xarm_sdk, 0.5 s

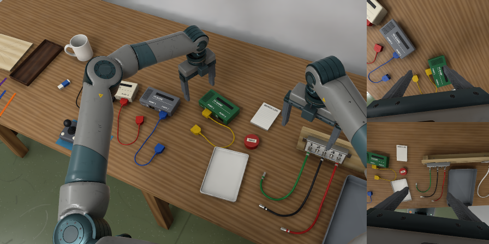R 679 -22 1106, 0 0 -100, 0 -100 0, 128. L 733 421 925, -2 0 -100, 96 -27 -2, 104. Camera 68 -187 2090, 37 41 -84, 62 -78 -10
right.set_servo_cartesian([679.0, -21.9, 1105.9, 179.9, 0.1, 0.0])
right.set_gripper_position(850)
left.set_servo_cartesian([733.3, 421.2, 924.8, -178.9, 0.1, 74.3])
left.set_gripper_position(691)

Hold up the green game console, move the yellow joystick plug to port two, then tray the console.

right.set_servo_cartesian([678.2, -21.7, 1106.1, 180.0, 0.1, 0.0])
left.set_servo_cartesian([775.5, 410.8, 879.0, -180.0, -0.2, 84.6])
